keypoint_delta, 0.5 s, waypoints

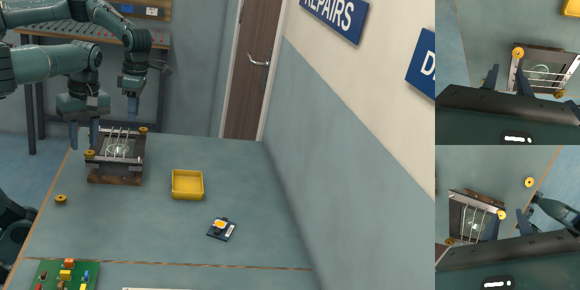R -254 498 915, -1 100 0, -77 -1 -64, 36. L -172 501 1117, -1 100 -1, -2 -1 -100, 36. Base. Camera 623, 6 45 89, 99 -13 0

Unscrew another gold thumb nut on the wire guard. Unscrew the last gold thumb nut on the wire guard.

R509498519513501471487500532 L533499484473501508529501491 B500500500
